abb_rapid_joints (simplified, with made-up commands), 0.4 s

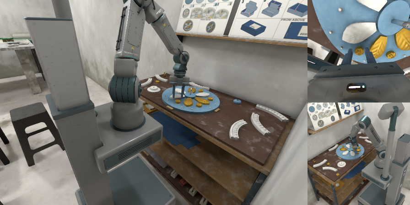R joints -48 26 -48 128 18 42 -60, 415 18 66, -11 -12 -99, 73 -68 1, 39. Torso joints 403. Base. Camera -199 -502 458, 55 68 -49, 78 -62 2
MoveAbsJ [-47.6,26.2,-47.7,128.0,18.3,41.8,-59.8], v10, fine, tool0;
g_MoveTo 38.8;
Set_torso [402.9];
Set_base [0.0,0.0,0.0];

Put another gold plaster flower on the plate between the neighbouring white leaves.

MoveAbsJ [-51.0,30.2,-45.5,117.1,21.4,48.8,-53.8], v300, fine, tool0;
g_MoveTo 44.7;
